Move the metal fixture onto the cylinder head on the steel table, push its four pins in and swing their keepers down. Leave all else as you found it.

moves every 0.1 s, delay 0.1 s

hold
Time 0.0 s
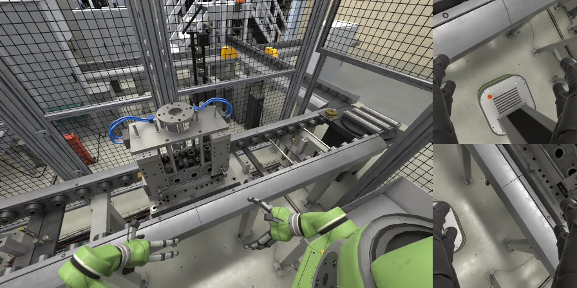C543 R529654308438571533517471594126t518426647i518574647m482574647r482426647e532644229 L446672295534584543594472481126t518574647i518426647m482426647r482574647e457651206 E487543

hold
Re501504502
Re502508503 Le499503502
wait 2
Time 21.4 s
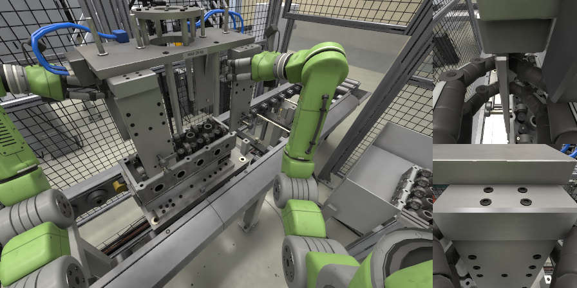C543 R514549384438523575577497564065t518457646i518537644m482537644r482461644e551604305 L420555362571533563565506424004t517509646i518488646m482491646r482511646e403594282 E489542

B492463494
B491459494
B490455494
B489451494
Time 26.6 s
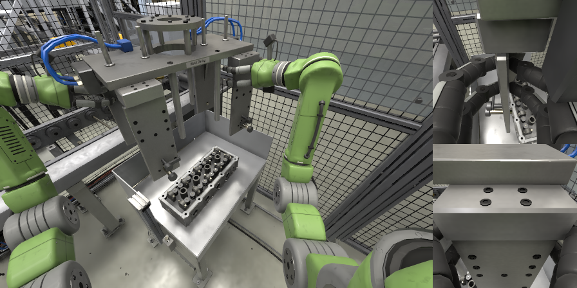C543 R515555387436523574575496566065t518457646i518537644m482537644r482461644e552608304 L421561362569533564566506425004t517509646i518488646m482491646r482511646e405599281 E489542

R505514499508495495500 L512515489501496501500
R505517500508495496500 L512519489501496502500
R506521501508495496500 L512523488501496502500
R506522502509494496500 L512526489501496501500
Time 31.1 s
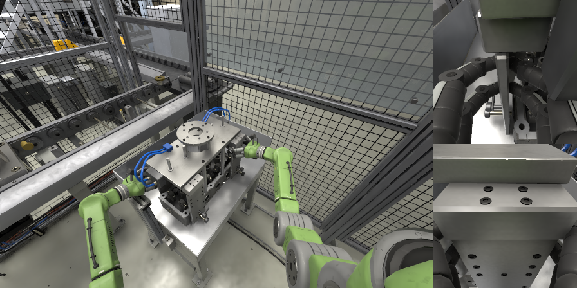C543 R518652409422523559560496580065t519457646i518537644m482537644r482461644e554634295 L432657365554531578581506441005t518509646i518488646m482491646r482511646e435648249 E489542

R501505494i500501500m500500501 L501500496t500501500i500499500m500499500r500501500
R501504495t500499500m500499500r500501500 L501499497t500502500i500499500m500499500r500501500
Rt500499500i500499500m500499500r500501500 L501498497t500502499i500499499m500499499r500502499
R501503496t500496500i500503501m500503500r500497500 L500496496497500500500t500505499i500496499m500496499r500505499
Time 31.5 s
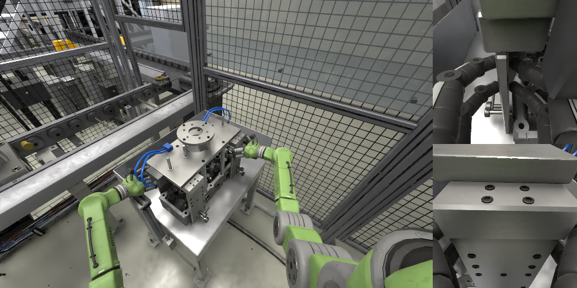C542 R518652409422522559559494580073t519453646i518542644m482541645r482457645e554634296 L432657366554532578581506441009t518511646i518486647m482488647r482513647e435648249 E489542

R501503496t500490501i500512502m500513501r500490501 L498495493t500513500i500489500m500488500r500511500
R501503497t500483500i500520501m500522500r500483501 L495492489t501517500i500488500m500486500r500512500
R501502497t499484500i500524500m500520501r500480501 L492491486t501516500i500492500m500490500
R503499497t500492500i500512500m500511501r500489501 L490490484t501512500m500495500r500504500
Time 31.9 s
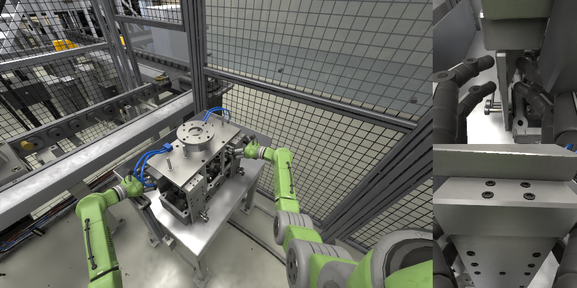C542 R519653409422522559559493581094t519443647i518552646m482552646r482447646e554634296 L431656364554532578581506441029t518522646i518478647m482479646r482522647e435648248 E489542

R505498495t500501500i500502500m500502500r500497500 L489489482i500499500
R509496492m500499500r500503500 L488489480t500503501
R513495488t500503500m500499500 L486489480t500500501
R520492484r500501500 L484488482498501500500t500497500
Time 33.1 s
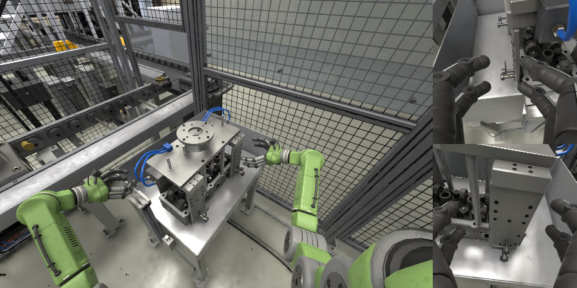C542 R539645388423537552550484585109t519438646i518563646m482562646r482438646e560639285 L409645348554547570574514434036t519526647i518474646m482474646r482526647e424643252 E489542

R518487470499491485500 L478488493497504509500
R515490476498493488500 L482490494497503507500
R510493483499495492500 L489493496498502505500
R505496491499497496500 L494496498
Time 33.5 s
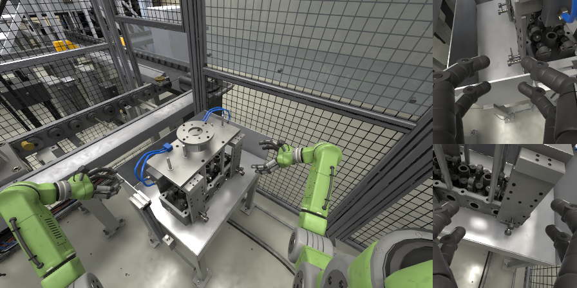C542 R547641377427553544536476590109t519438646i518563646m482562646r482438646e563637284 L399641346551557565568519430036t519526647i518474646m482474646r482526647e417638256 E489542

R502498496
hold
hold
hold
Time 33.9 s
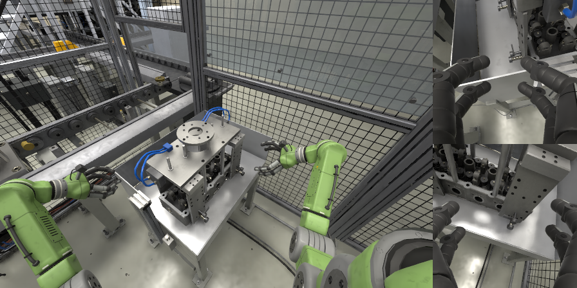C542 R548641374428556541533475591109t519438646i518563646m482562646r482438646e563637284 L398640345550558564567520429036t519526647i518474646m482474646r482526647e416637257 E489542

hold
R499498499
hold
R499498499
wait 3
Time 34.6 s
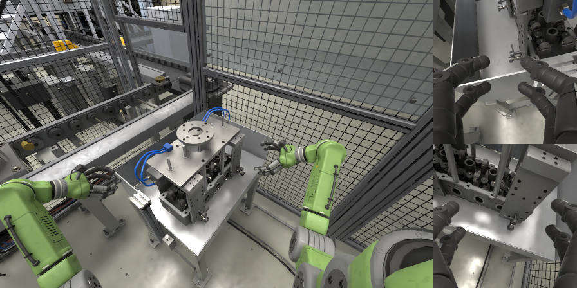C542 R548640374428556541533475591109t519438646i518563646m482562646r482438646e563636284 L398640345550558564567520429036t519526647i518474646m482474646r482526647e416637257 E489542

B500502498
B502508493
B504516484
B506524475
R497499499500500499500 B508532467
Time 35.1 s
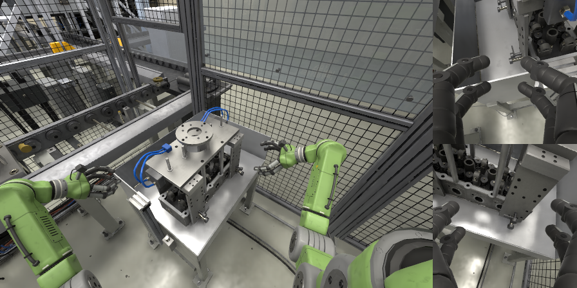C542 R547640374428556541533475591109t519438646i518563646m482562646r482438646e562636285 L397640345550558564567521429036t519526647i518474646m482474646r482526647e415637257 E489542

B510540460
B512548452
B514553446
B516558440
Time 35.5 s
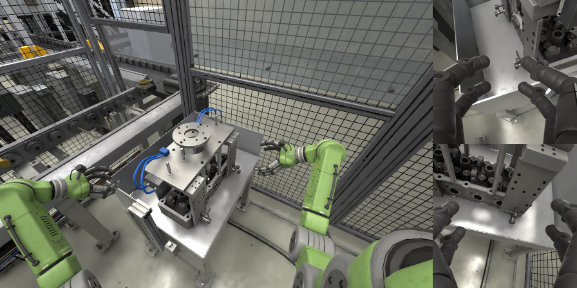C542 R547640374428556541533475591109t519438646i518563646m482562646r482438646e562636285 L397640345550558564567520429036t519526647i518474646m482474646r482526647e415637257 E489542

R499499500 B518562436
B519566432
B520569429
B520571427
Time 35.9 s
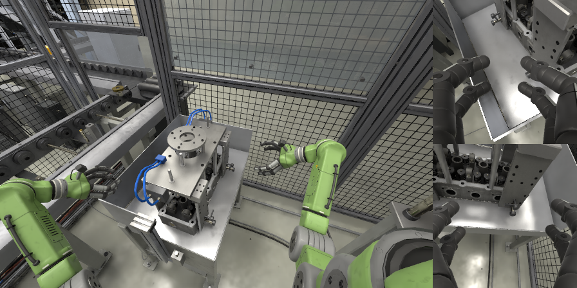C542 R547640375428556541533475591109t519438646i518563646m482562646r482438646e563636285 L398640346550558564567520429036t519526647i518474646m482474646r482526647e416637257 E489542

B520571427
B520570429
B519567431
B519565433
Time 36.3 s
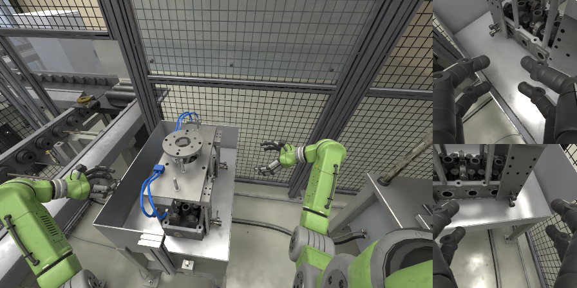C542 R548640375429556541533475591109t519438646i518563646m482562646r482438646e564636285 L398640346550558564567520429036t519526647i518474646m482474646r482526647e416637257 E489542

B517561436
B516557441
B514551447
B512545455
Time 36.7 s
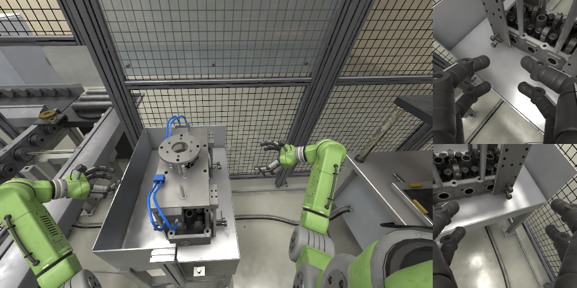C542 R548640374429557541533475591109t519438646i518563646m482562646r482438646e564636285 L398640346550558564567520429036t519526647i518474646m482474646r482526647e417637257 E489542

B509538462
B507530469
B505522477
B503513486
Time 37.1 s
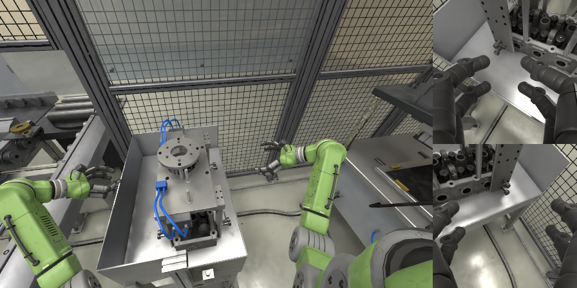C542 R548640374429557541533475591109t519438646i518563646m482562646r482438646e564636284 L398640345550558564567520429036t519526647i518474646m482474646r482526647e417637257 E489542

B502506494
hold
hold
hold
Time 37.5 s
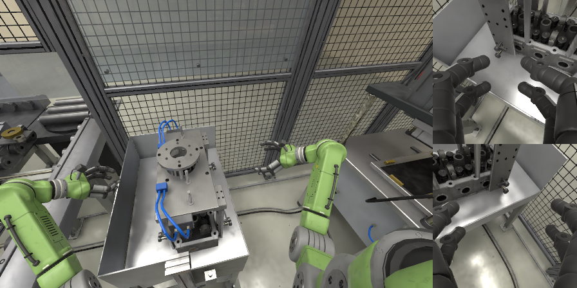C542 R548640374428556541533475591109t519438646i518563646m482562646r482438646e563636284 L398640345550558564567520429036t519526647i518474646m482474646r482526647e416637257 E489542

hold
hold
hold
Re500501501 Le502494499
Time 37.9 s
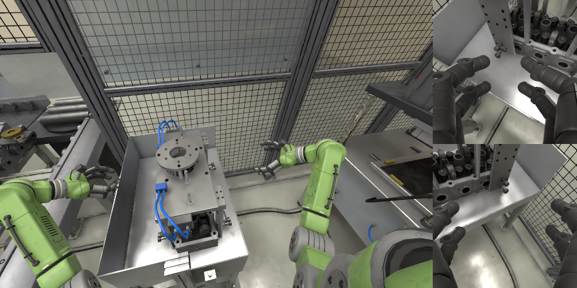C542 R548640374428556541533475591109t519438646i518563646m482562646r482438646e563636284 L398640345550558564567520429036t519526647i518474646m482474646r482526647e416637257 E489542

hold
hold
hold
hold
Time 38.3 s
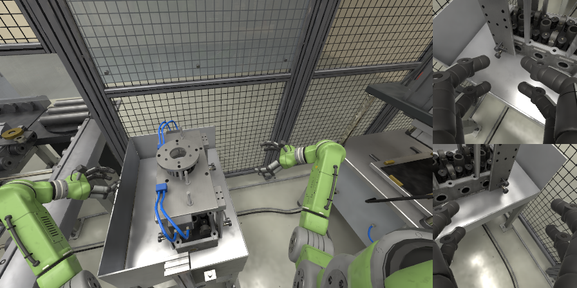C542 R547641374428556541533475591109t519438646i518563646m482562646r482438646e563638285 L398641345550558564567520429036t519526647i518474646m482474646r482526647e416637256 E489542

hold
hold
R495503503502499497500t500504500i500494500m500495500r500505500 L502503503501501503500
R489508507505497494500t500510500i500489500m500489500r500511500 L504508508502502508500
R482513512508496491500t500511500i500487500m500488500r500513500 L507513515504504512500
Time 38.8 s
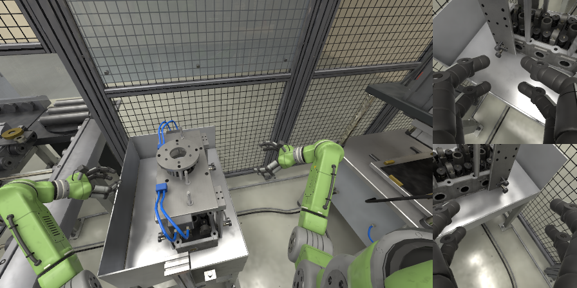C542 R546642375430558541531473591104t519440646i518560646m482560646r482440646e563638285 L398642347549559564566523428036t519526647i518474646m482474646r482526647e417637257 E489542

R477517515510495488500t500509500i500487500m500488500r500513500 L508517519505505515500
R474519516511495486500t500505500i500487500m500487500r500513500 L509519520506505517500
R474519517512495486500t500504500i500487500m500488500r500512500 L509519520506505518500
R474518516512495487500t500505500i500487500m500488500r500512500 L509519520506505518500
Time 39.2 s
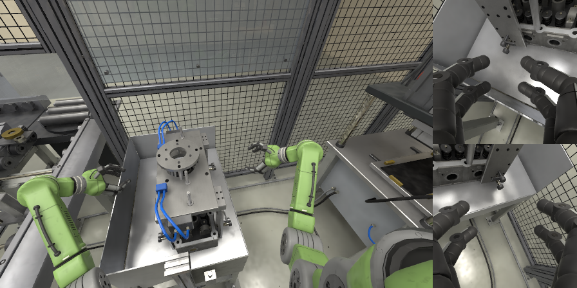C542 R537650382437563545518456588077t519451646i518544646m482545646r482456646e558639285 L401650354540565565554541426036t519526647i518474646m482474646r482526647e420639258 E489542

R474518516511494487500t500508500i500488500m500488500r500512500 L509518520506505518500
R474518517511494486500t500509500i500488500m500488500r500512500 L509519520506505518500
R474519517512495486500t500510500i500495500m500490500r500505500 L509519520506505518500
R474520516512495486500t500512500i500495500m500495500r500505500 L509519520506505517500
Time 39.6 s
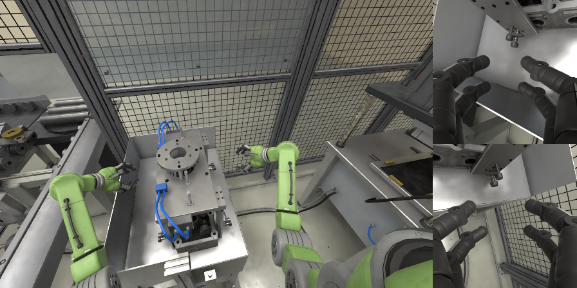C542 R526658390445567550501441581054t519460646i518530646m482531647r482470647e551641286 L405658363529568567535558426036t519526647i518474646m482474646r482526647e425641260 E489542

R475520517512495487500t500512500i500497500m500497500r500503500 L509519521506505517500
R477521518510495488500t500502500i500494499m500494499r500506499 L508522522505505516500
R480523519508496489500t500510498i500481495m500481495r500519495 L507523523504504514500
R482525521507496490500t500503500i500500501m500500501r500501500 L506525525503504512500
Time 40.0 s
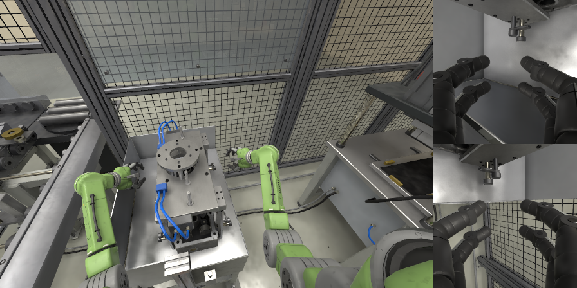C542 R516667397453568556483431570039t519470646i518525646m482525646r482475646e546641287 L408667373518569570515569429036t519526647i518474646m482474646r482526647e429642261 E489542

R484526522506496491500t500510498i500492498m500492498r500508498 L504526526502504511500
R485527522505496491500t500499501i500509502m500510502r500491502 L504527526501504510500
R485527521505496491500i500506501 L505527526501503510500
R485526521506497492500 L505526525501503510500
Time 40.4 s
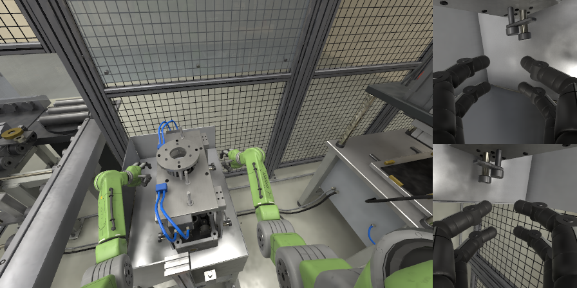C542 R510679407458570558469429564028t519477646i518520645m482520645r482480645e542638292 L409678384512570571500571430036t519526647i518474646m482474646r482526647e430640267 E489542

R486525519505497493500r500496501 L505526523501503509500
R488524515503497495500 L504524519501503506500
R490521510 L505521513
R491517505501499500500 L506516509501501500500
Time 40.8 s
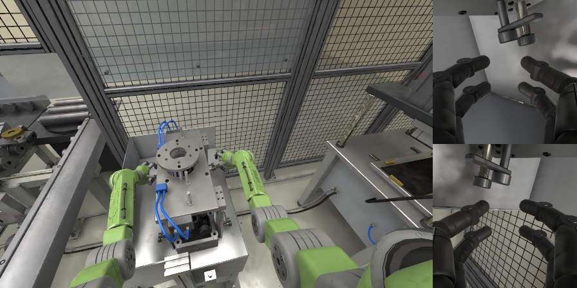C542 R504690414462570560460429558035t519474647i518525646m482526646r482474646e538632300 L411689393508570571489571431036t519526647i518474646m482474646r482526647e431636275 E489542

R490512501501499502500 L508512506501502498500
R489505498500498503500 L511505504501503497500
R488501497499496504500 L513501502501503497500
R486499496499496504500 L515500502501504496500
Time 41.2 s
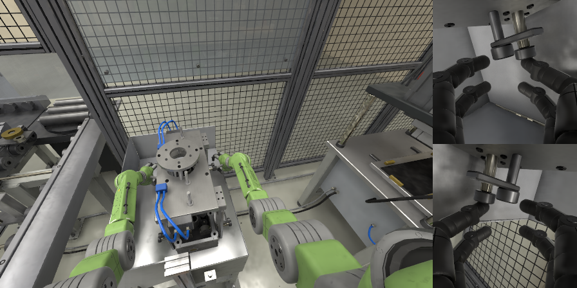C542 R500694415458569559461428557036t518474647i518525646m482526646r482474646e536628304 L414694396512569571488572432036t518527647i518474646m482474646r482526647e430632279 E489542

R486500496499496504500 L515500503501504496500
R488499496499497503500 L512499502501503496500
R492498497499498503500 L509499500500502497500
R496498497 L504499500
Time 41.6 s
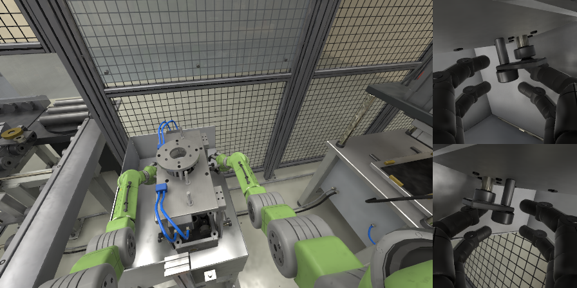C542 R494694414452568556461427556036t518474647i518525646m482526646r482474646e535625307 L420694397519568571489574433036t518526647i518474646m482474646r482526647e430631281 E489542

R498498498500499501500
L503499499
hold
R500499497 L502499499t501499499
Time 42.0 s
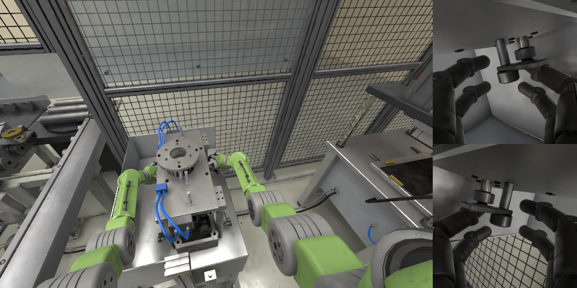C542 R494694414451567555461426555037t518473647i518525646m482526646r482474646e535624308 L420694398520568571488573433036t518527647i518474646m482474646r482526647e430630282 E489542

R505498498501502499500t501502500 L497498497500498501500
R512497499501504497500t502502500 L490497494500496502500t502499499
R521494498500506495500t501501500 L482495489499494504500t501499500
R526493494499507495500 L479493483497493504500
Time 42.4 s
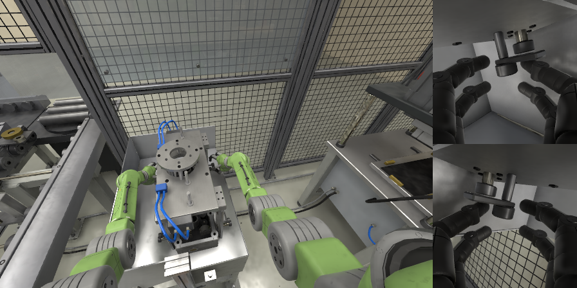C542 R497694414455568557461427556035t519475647i518525646m482526646r482474646e536627306 L417694396516568571489573432035t519526646i518474646m482474646r482526647e430632280 E489542

R525490480496508497500t499499500 L486489472495492502500t499500501
R522487466493509499500 L495487461493492498500
R519485456491509501500 L502486453492491495500
R517484453489508502500 L505484450491491493500
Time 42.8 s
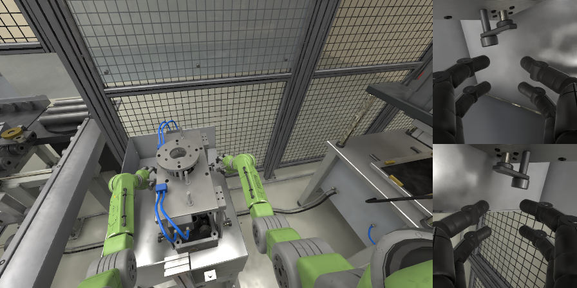C542 R507690405464574557466433566036t518474647i518526646m482526646r482474646e539637294 L412690383508574567497567426035t518526647i518474646m482474646r482526647e432639270 E489542

R517485452488508503500 L505485449490491492500
R517486452488508503500 L505485450490492492500
R516490452488509503500 L506489450491492493500
R515494452489509503500 L507494450491491493500
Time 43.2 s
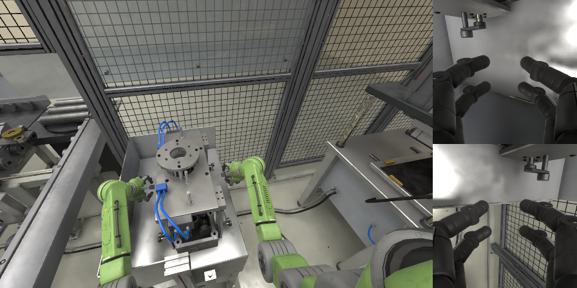C542 R514684385467581549477443579036t518474647i518526646m482526646r482474646e541645280 L414684363508581558513557419035t518526647i518474646m482474646r482526647e436646257 E489542

R513503452490509504500 L508504450492491492500
R512512452490509504500 L510512451493490492500
R511518451490510504500e504511464 L511518451493490492500e513510465
R510519451491510505500e503510462 L511519452494490492500e514509464
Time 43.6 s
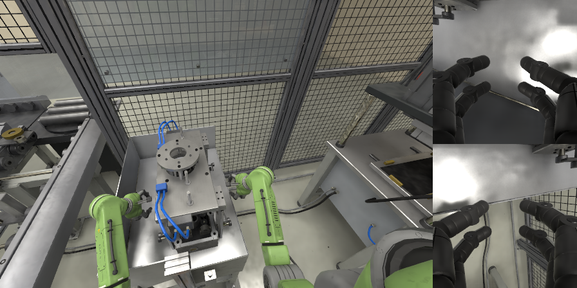C542 R520686365469586542491454588036t518474647i518526646m482526646r482474646e543649266 L418686342509586551530546417035t518526647i518474646m482474646r482526647e441649243 E489542

R511520451491511505500e503508460 L511520451494490492500e515506463
R511519453491510505500e502504462 L511519452494490492500e516502464
R507517457492509504500e501502466 L511517458494490493500e515500469
R502514465493508503500 L512514467495492494500e512499475
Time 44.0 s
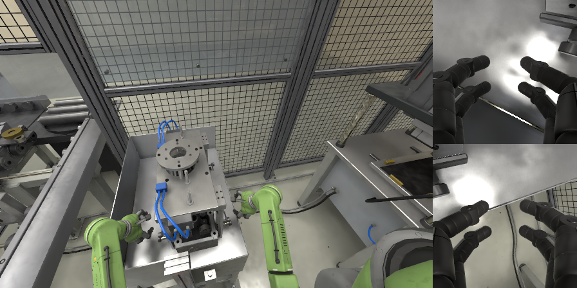C542 R525694346469588536508465593036t518474647i518526646m482526646r482474646e544652249 L422694322512588545547535419035t518526647i518474646m482474646r482526647e447651227 E489542

R497511476494505503500 L513510480497495495500e508499484
R492507485496502504500 L514507490498498495500e504500491
R489504492497500505500 L514504498499500494500e501500497
R487502496498499506500 L514502501500501493500e500500500
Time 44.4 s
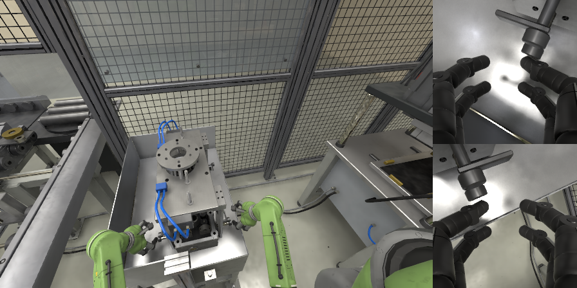C542 R523698336467589532516472595036t518474647i518526646m482526646r482474646e544652241 L428697315516589542555528421035t518525647i518474646m482474646r482526647e451651220 E489542

R486501497498498507500 L514502503501501493500t501502500e499500501
R486501497498498506500 L514501503502502494500e499501501
R489501497499499505500t501499500 L511501502502502495500t501502500
R492500498499499504500 L508500501501501496500t501502500
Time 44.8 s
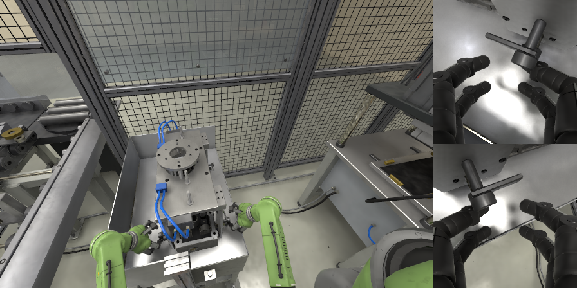C542 R517698335459587528515476596035t518474646i518526646m482526646r482474646e545652241 L434698316524587543555524420035t518525646i518474646m482474646r482526647e451651220 E489542

L505500501
R498499500
Lt501505501
Rt501498501 Lt502505502
R499499500 L502499501t502506502
R504498500501501499500t502497501 L497497499500499500500
